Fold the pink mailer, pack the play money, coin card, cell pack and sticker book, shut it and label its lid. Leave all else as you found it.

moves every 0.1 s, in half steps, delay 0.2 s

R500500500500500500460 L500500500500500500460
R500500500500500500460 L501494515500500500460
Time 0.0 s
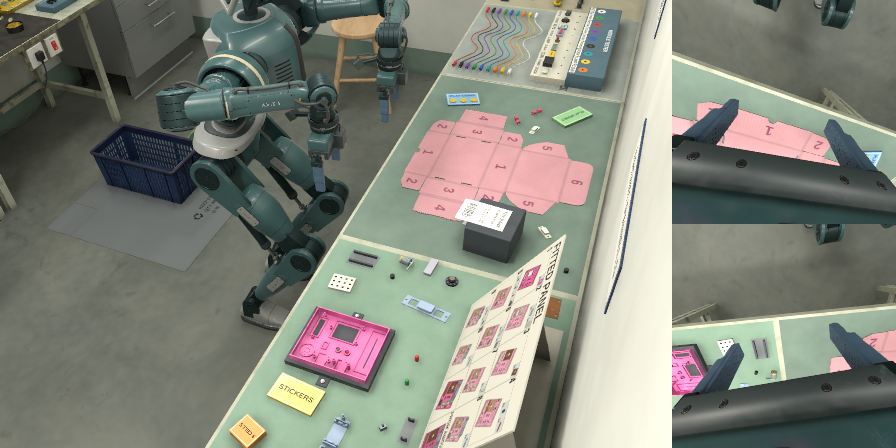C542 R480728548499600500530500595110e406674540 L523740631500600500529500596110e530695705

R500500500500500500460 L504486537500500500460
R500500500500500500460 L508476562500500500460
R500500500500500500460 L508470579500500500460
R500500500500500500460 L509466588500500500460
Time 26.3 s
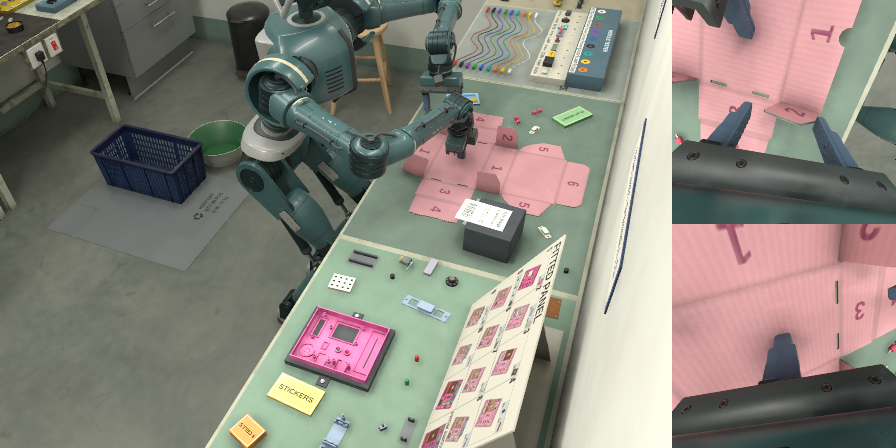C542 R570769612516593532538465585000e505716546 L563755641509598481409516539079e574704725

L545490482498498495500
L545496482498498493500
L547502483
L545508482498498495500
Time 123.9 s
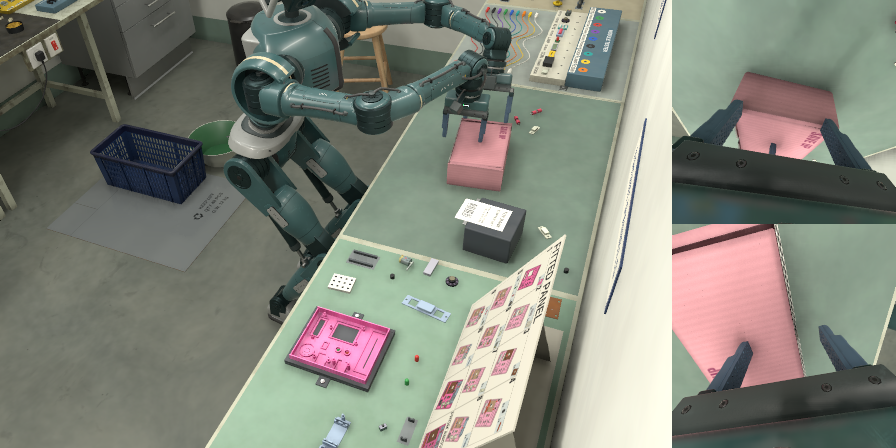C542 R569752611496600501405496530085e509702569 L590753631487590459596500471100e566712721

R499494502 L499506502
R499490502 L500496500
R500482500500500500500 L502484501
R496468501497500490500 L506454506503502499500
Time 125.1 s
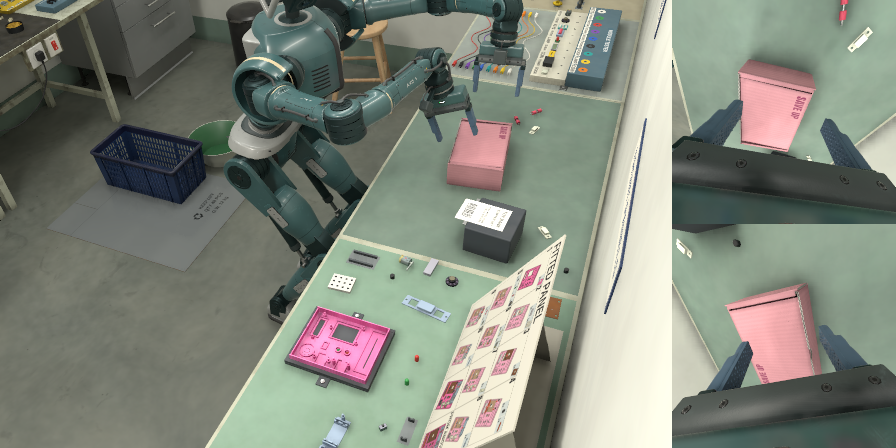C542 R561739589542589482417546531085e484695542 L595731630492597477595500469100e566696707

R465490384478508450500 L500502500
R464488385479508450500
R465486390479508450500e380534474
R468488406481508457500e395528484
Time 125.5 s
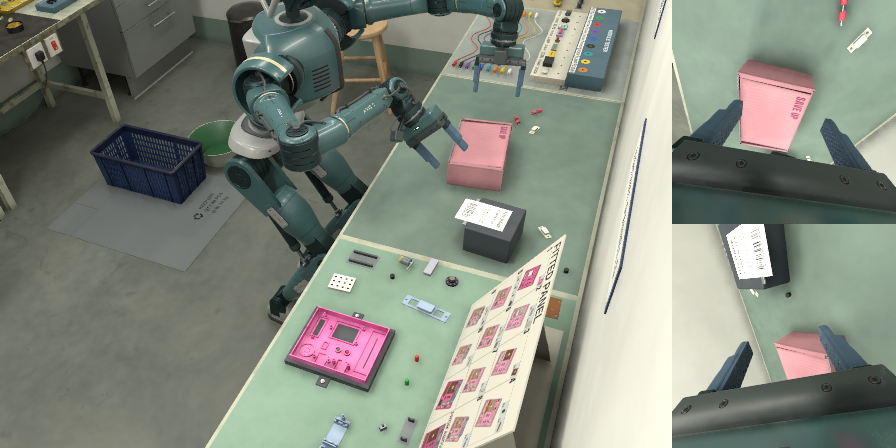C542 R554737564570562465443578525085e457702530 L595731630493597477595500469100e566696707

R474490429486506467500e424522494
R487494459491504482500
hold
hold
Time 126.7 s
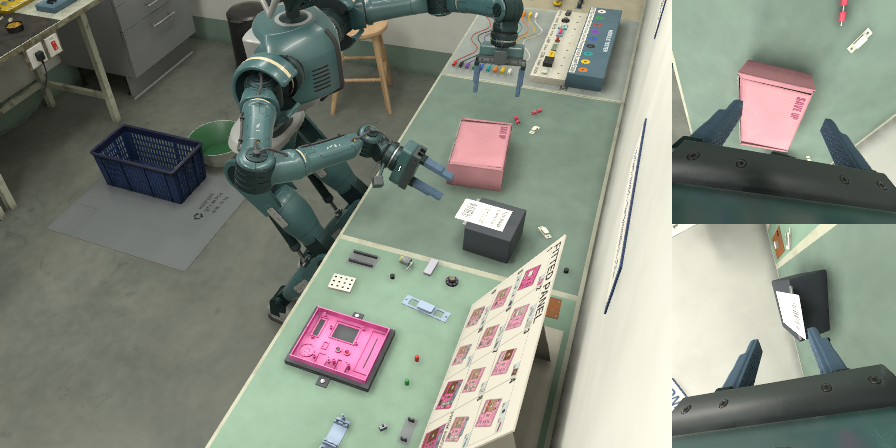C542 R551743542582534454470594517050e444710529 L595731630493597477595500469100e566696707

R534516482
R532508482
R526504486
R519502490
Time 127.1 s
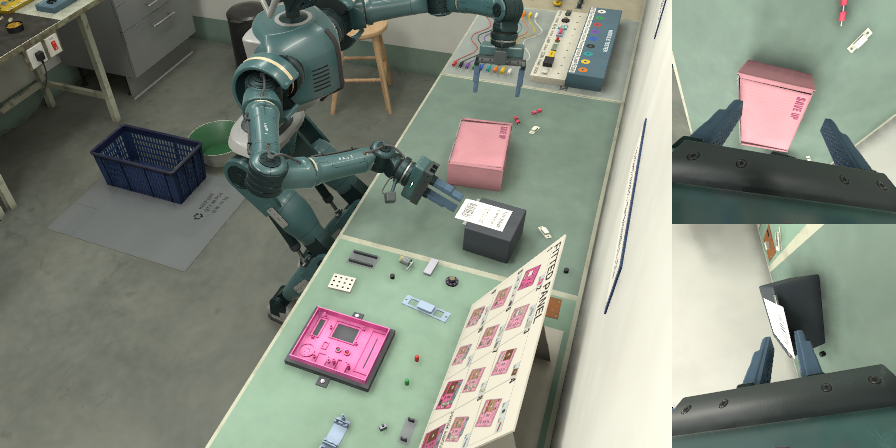C542 R558749538582534454470594517028e450712529 L595731630493597477595500469100e566696707

R511502493
hold
hold
hold
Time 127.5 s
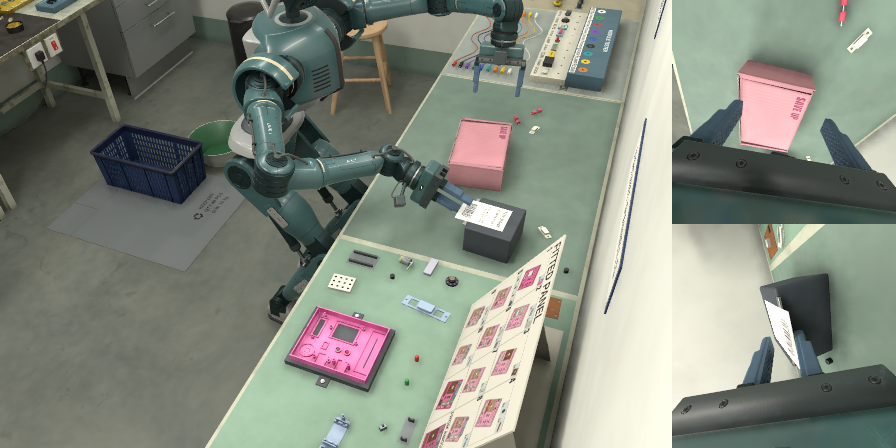C542 R562750536582534454470594517028e451712529 L595731630493597477595500469100e566696707

R500500500500500500472
hold
hold
hold
hold
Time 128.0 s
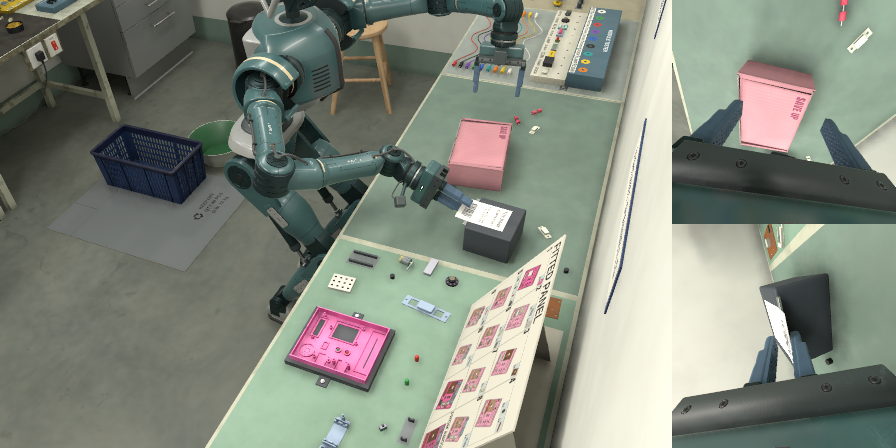C542 R562750536582534454470594517009e451712529 L595731630493597477595500469100e566696707

hold
hold
hold
R497490503 L500500500502500501460
R492476504e492482497 L500500500502500501460
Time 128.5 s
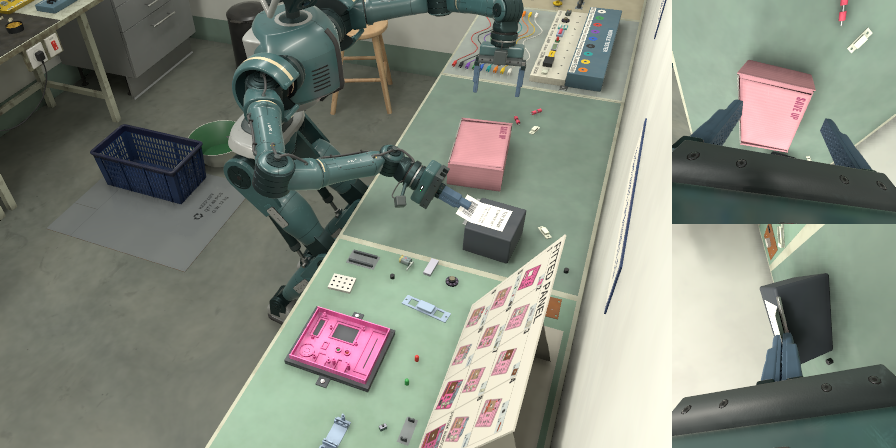C542 R562749536582534454470594517000e451712529 L595731630493597477595500469100e566696707

R484454509 L498498499500500500460
R478436515 L498498499500500500460
R478432532 L500500500501500498460
R486438552500496500500 L500502500501500498465
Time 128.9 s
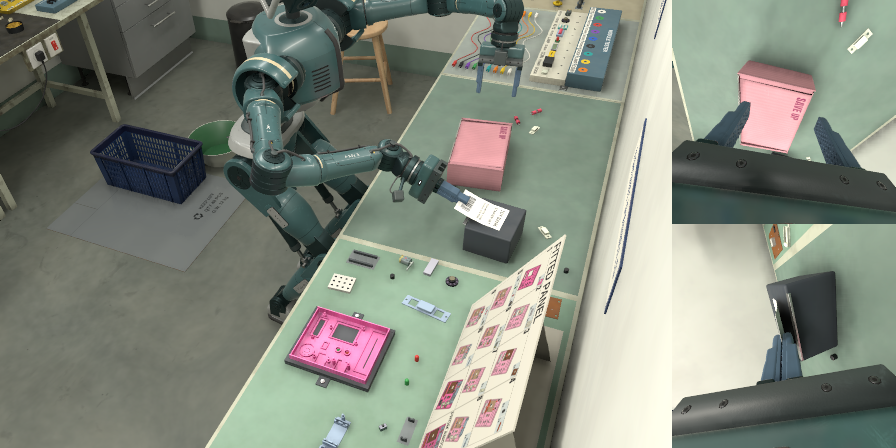C542 R559742538582534454470594517000e448708529 L595731630492597477595500469073e566696706

R504460580500492500500
R519482602500490500500
R528492614500490500500e587494518
R527496616500490500500e594490527
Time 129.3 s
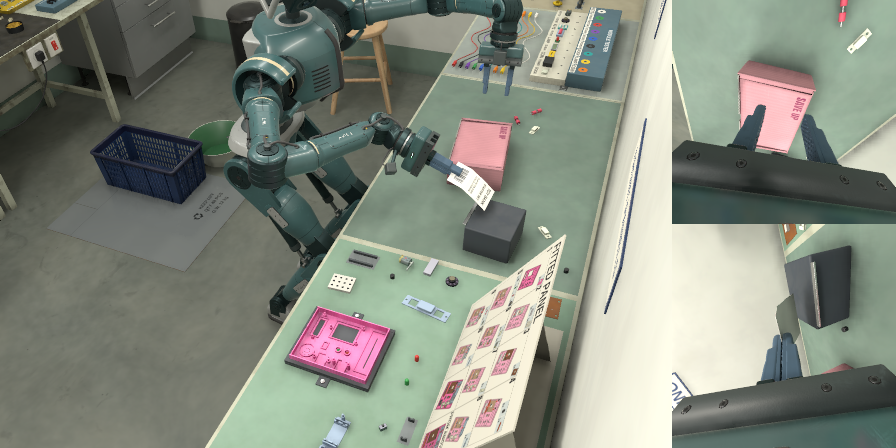C542 R558731552584534457470594516000e455705530 L595731630493597478595500469037e566696707

R528498614500490500500e594494533
R528498614500490500500e592498539
R528496614500488500500e592498552
R526496611500488500500e587498559 L500498500
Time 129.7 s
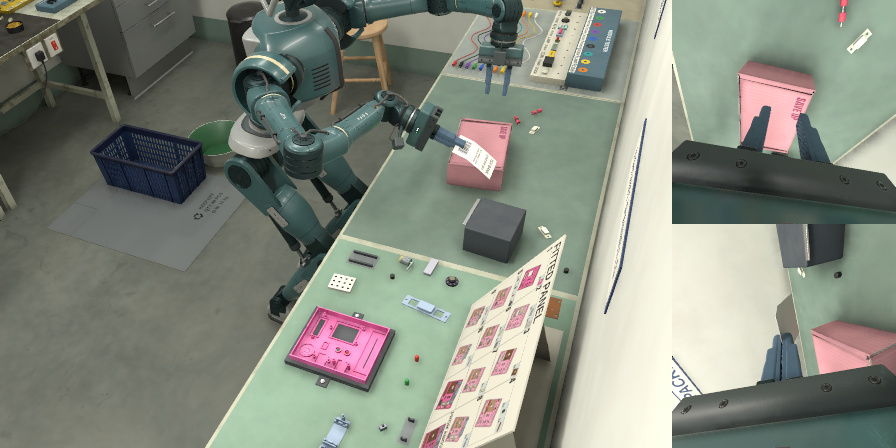C542 R564730577587534464468594513000e477704537 L595731630493597478595500469034e566696707

R521496597500490500500
R515494571501494498500
R507498539501496498500
R502500511500498500500
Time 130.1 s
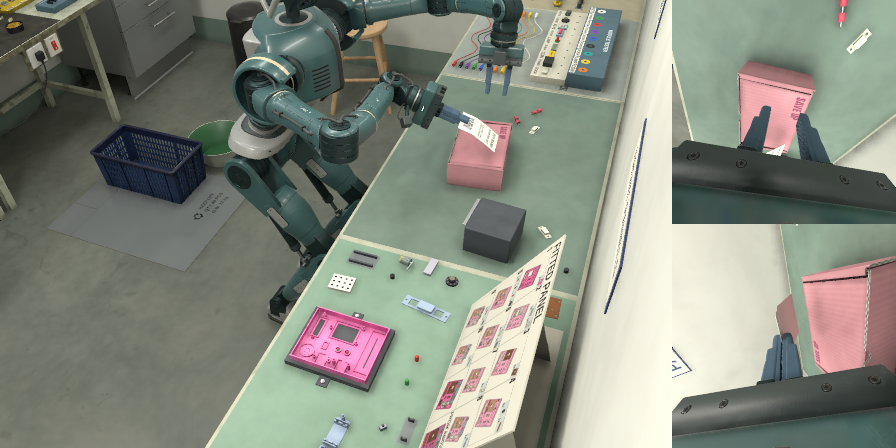C542 R570729600589534470468594510000e493704548 L595731630493597478595500469034e566696707

hold
hold
hold
hold
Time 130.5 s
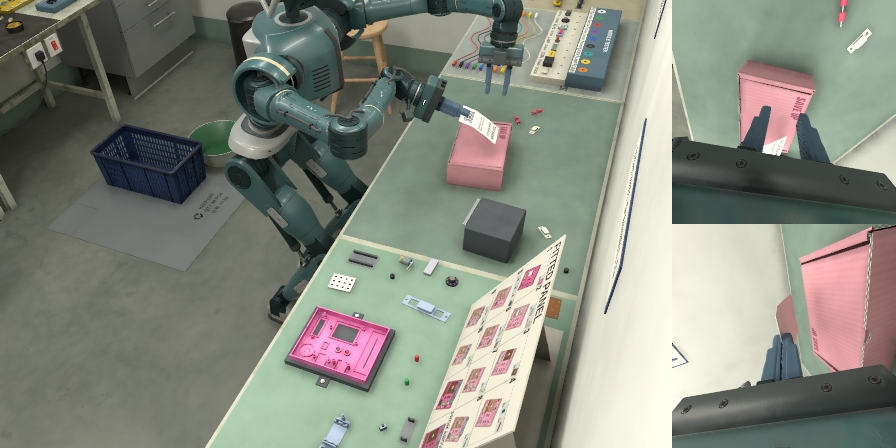C542 R570729603590534471468594510000e493704549 L595731629493597478595500469034e566696707

R505516498 L495504477
R508532496 L488510451
R508544494 L481516428
R508546496500498500500 L480518414
R503546499e501516503 L479518410500498500500
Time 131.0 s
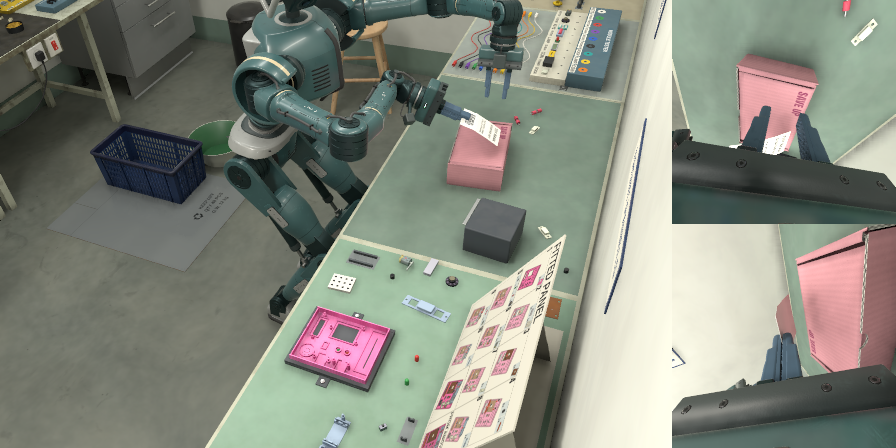C542 R572734602590534471468594510000e494708549 L593733622493597478595500469034e565697698

R496540501e501516503 L478520412
R490536503e499522502 L483528428
R489534502e501520504 L487538447
R490526503 L495538473
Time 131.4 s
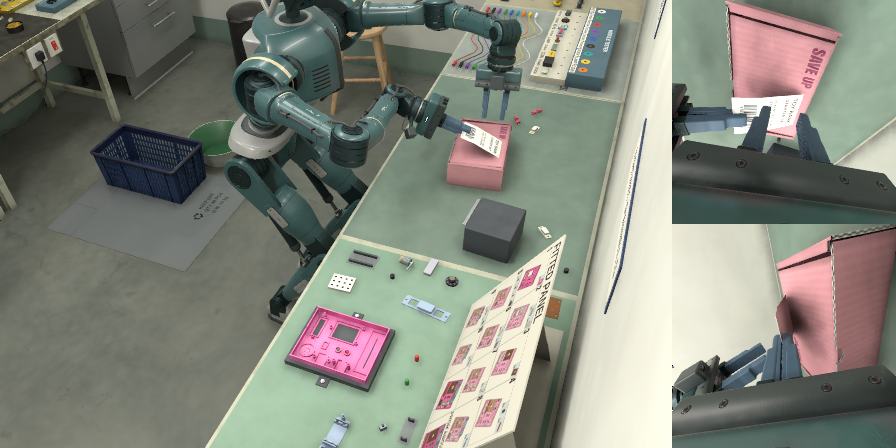C542 R572743602590534472468594510000e494712549 L588737603493597478595500470034e560698680

R495518502 L498536493
R497510501 L500536500
L500538500
L502532501
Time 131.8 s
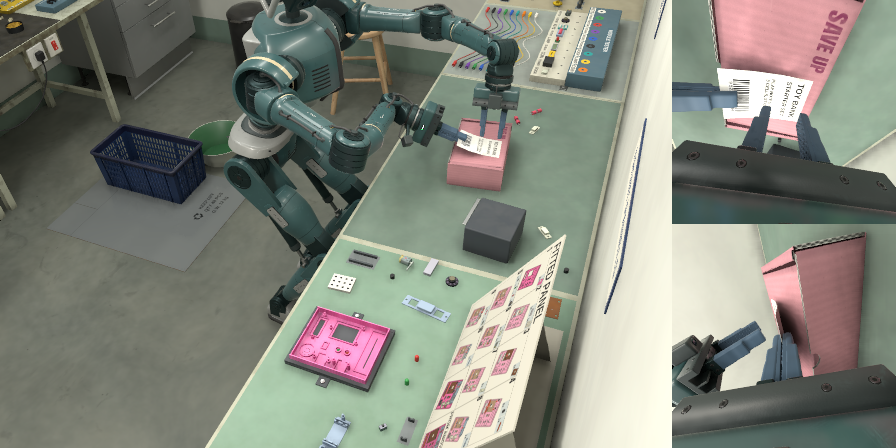C542 R570749602590534472467594510000e494715549 L587746598493597478595500470034e559702677

R500500500 L502526501
L500520500
Re500502500 L500518500e502504505
L500518500e501504504
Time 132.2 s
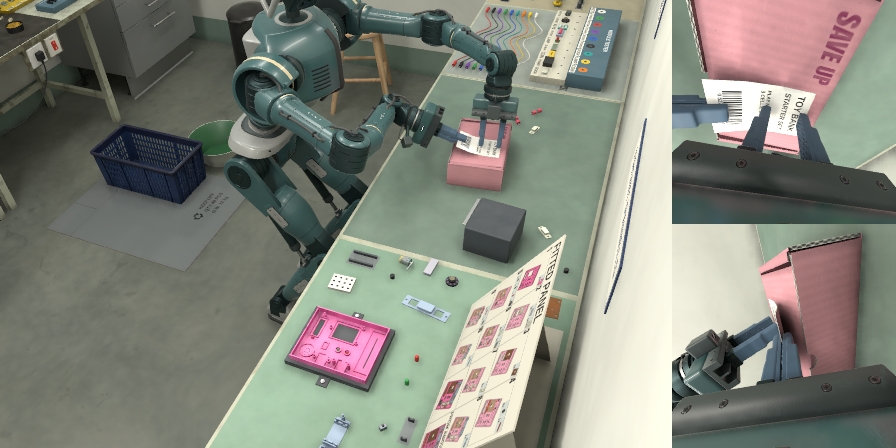C542 R570749602590534472467594510000e494715549 L587752598493597478595500470034e559705678

L500516500500500500500e501504504
hold
hold
R500502500500500500500
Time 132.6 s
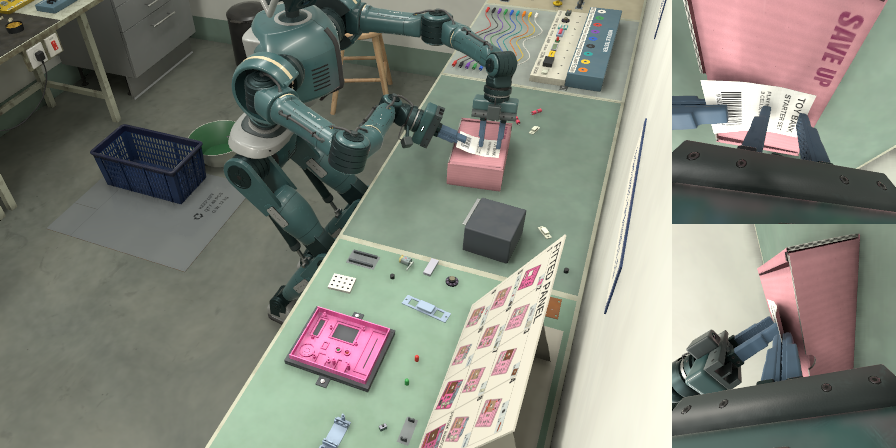C542 R570749602590535472467594510000e493715549 L587752598493597477595500470034e559704678

R500502500
hold
L500516500
R500500500500500500510
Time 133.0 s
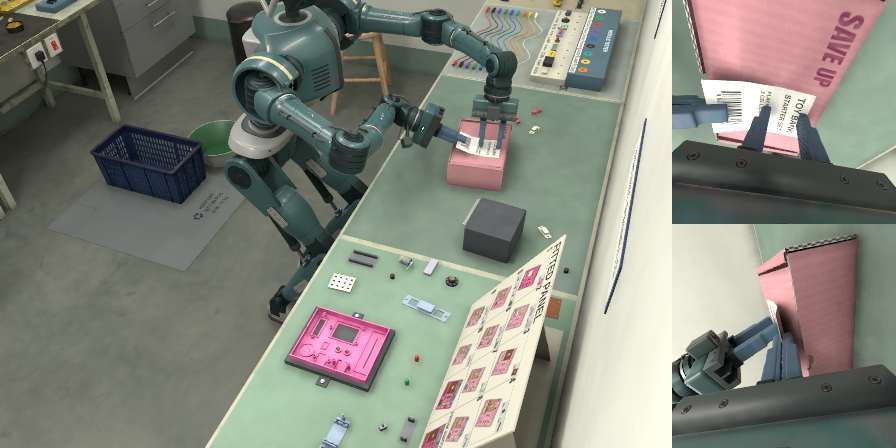C542 R570750602589535472466594510000e493715549 L587752598493597477595500470034e559704678

R501500498500500500509
R500500500
hold
R498502499500500500500
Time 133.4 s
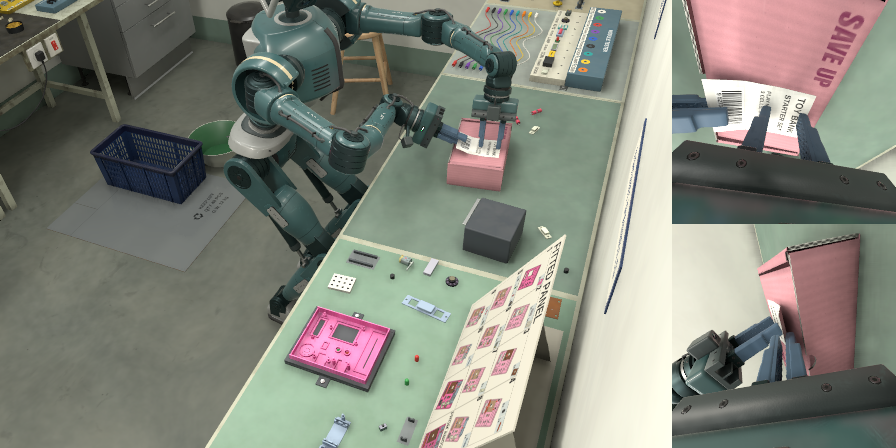C542 R570749602589535472467594510008e493715549 L587752598493597477595499470034e560704679

R493500502
R486498504499500497500
R479496505
R472496507
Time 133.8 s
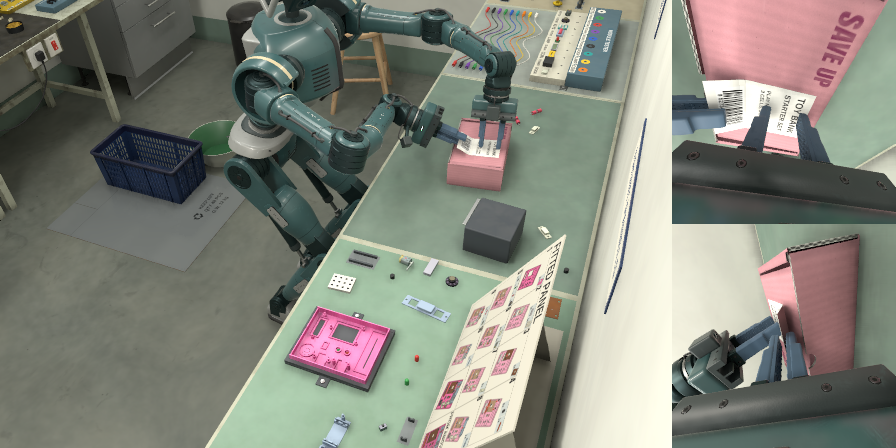C542 R569749603590534472467594510008e493715549 L587752598494597477595499470034e560704679

R467488509
R462478512
R464474511 L500510500
R471476509e504484501 L500502500
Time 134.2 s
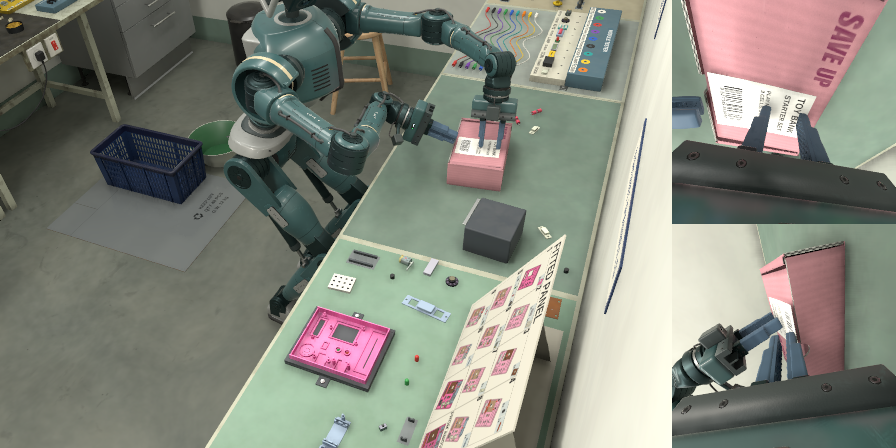C542 R562746605590533472468594510008e493715549 L587752598494597477595499470034e560704679

R483484505 L497492501
L493482502
L474476508
L455480514
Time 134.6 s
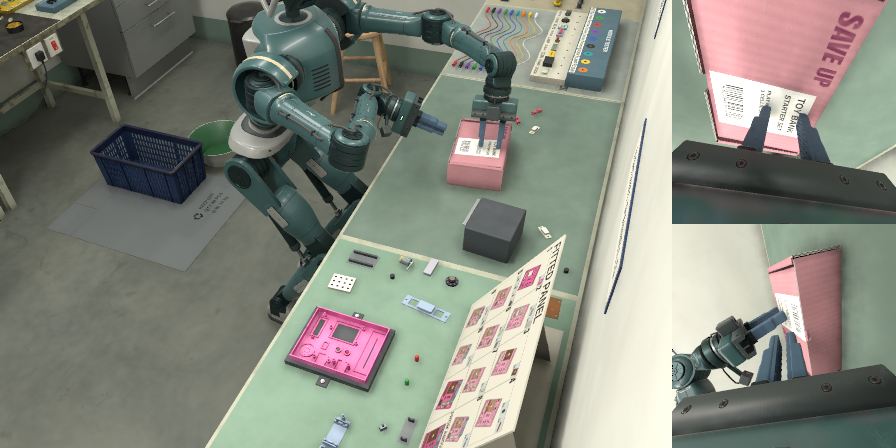C542 R556742607590534472468594510008e493713549 L586751598493597477595500470034e560703679

L450490516
L455500514
L474512508
L490522503
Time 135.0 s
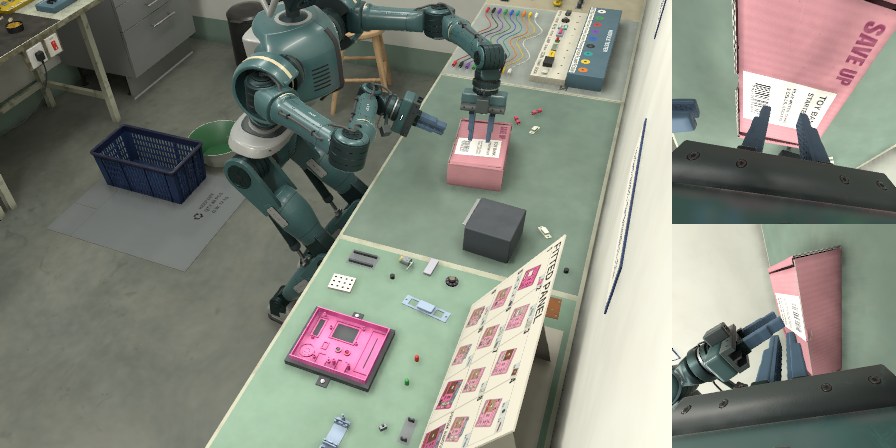C542 R556742607590533472468594510008e493713549 L577748601493597477595499470034e562703686

L499524502
L500520500
L500516500
L500516500
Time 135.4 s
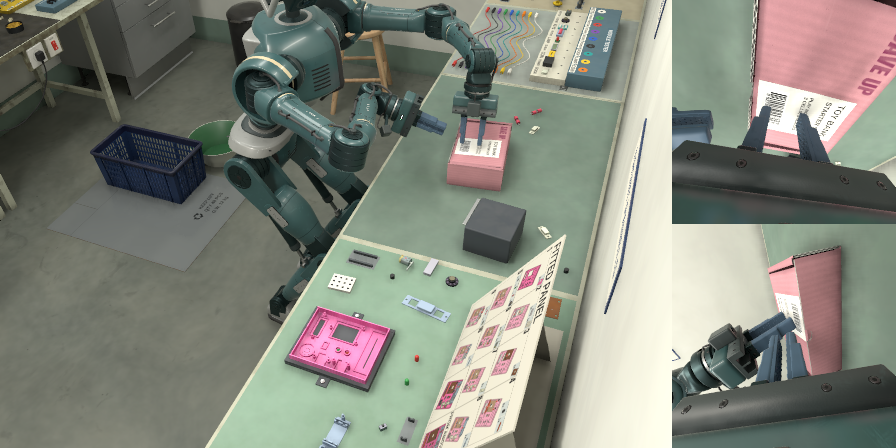C542 R556742607590534472468594510008e493713549 L575752602493597477595500470034e563706687

L500516500
hold
hold
hold
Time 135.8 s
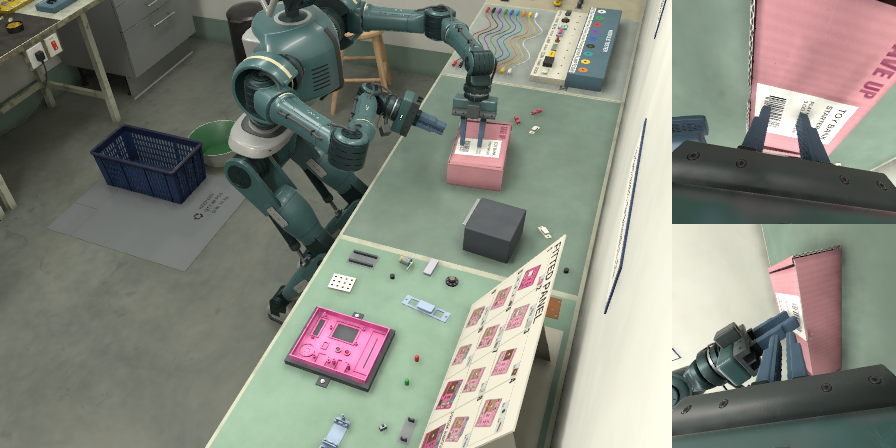C542 R556742607590533472468594510008e493713549 L575752602494597476595499470034e563706687

R493488502500500500532 L500510500
R483474505 L500506500
R481468506 L500500500
R481470506 L498492499
R480470508 L496472499e499478497
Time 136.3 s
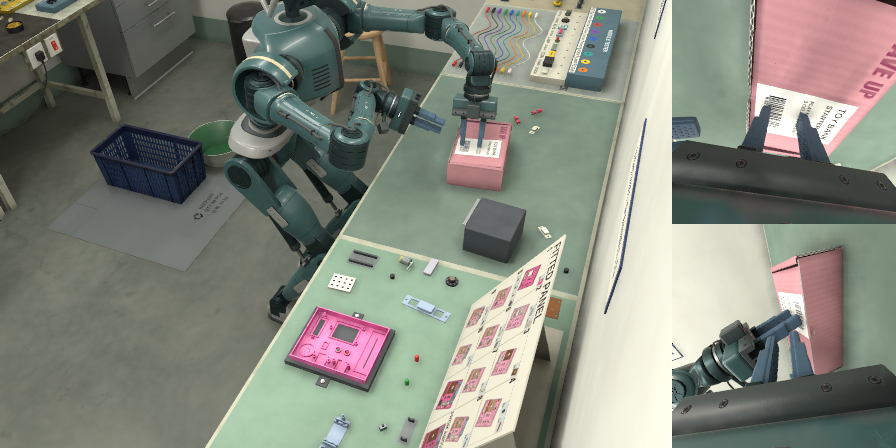C542 R554738607590533472468594510025e493711549 L575752602494597477595499470034e563706687

R480470508 L494452504
R479470505 L496436522
R482474504 L497426544
R490484503 L502424571
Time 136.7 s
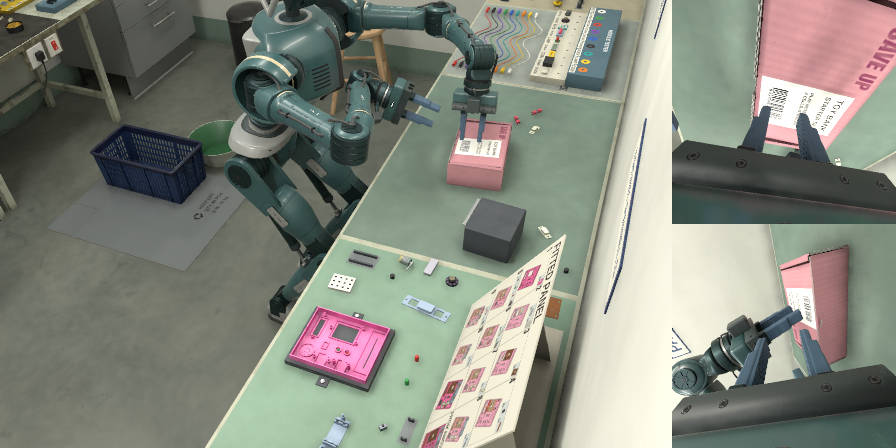C542 R549731609590533472468594509040e494708550 L574745603493597477595500470034e563700689

R497494501 L505434589e510470580
L507448583
L505462563
L502480535
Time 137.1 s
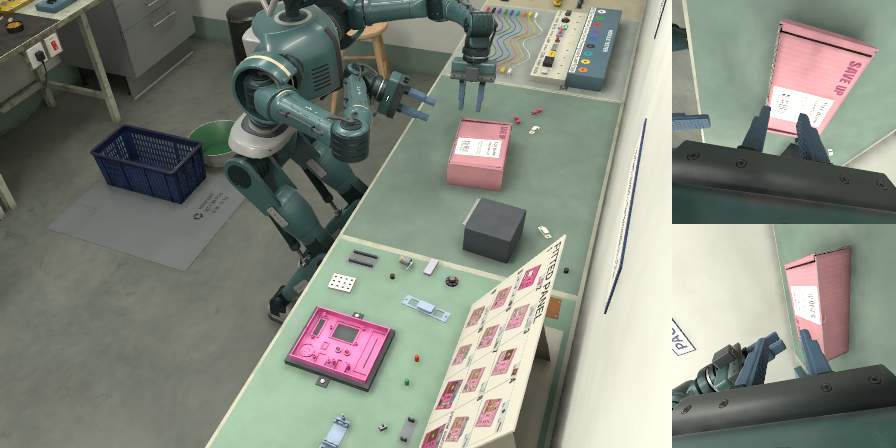C542 R548728609590533472468594509040e495707550 L575729618493597477596499470034e565694704

hold
hold
hold
hold
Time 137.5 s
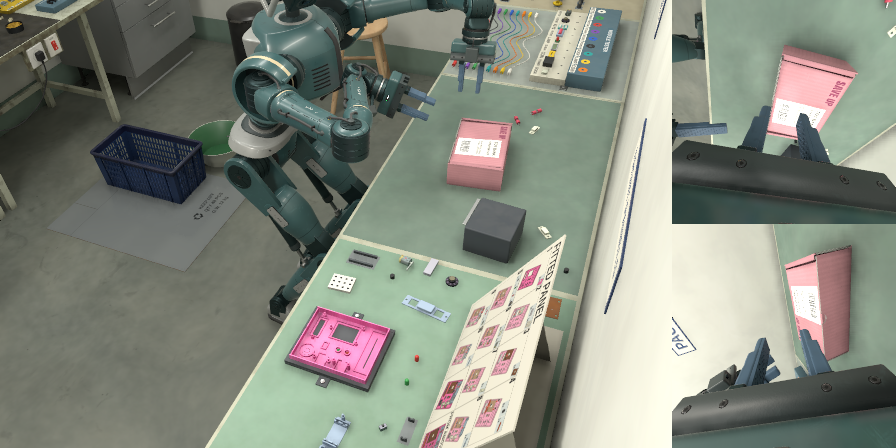C542 R548728609590533472468594509040e495707550 L575725625493597477595500470034e565693708

hold
L500500500
hold
hold
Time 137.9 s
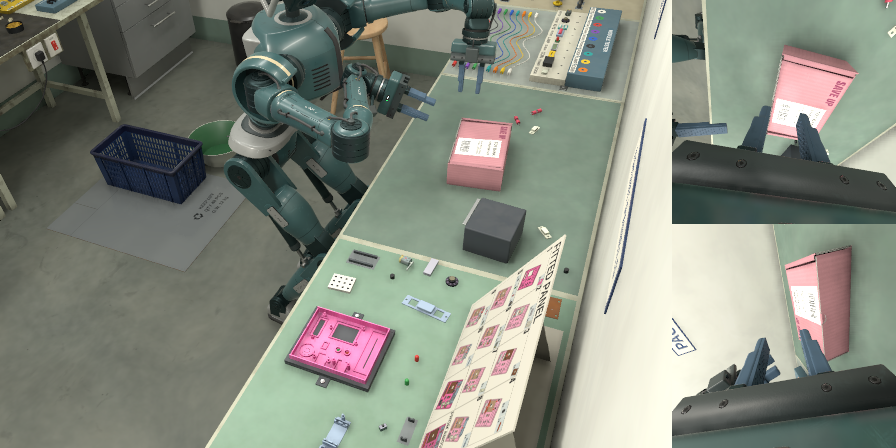C542 R548728609590533472468594509040e495707550 L575726625493597477595500470034e565693708

hold
hold
hold
hold
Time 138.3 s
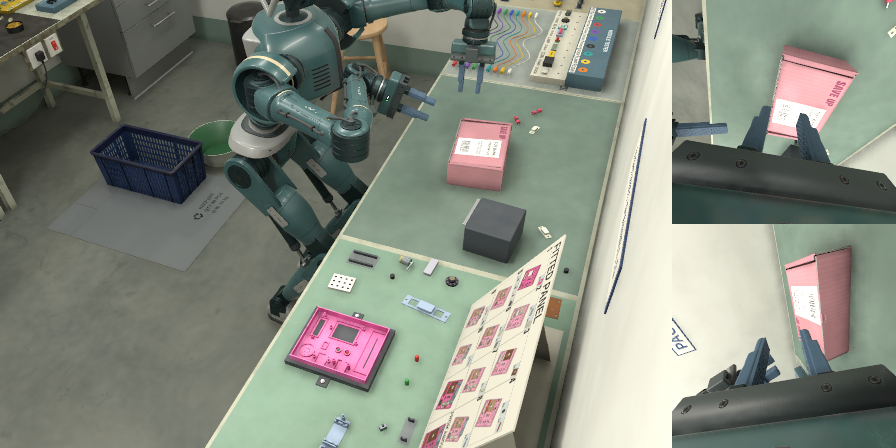C542 R548728609590533472468594509040e495707550 L575726625493597477595500470034e565693708

done
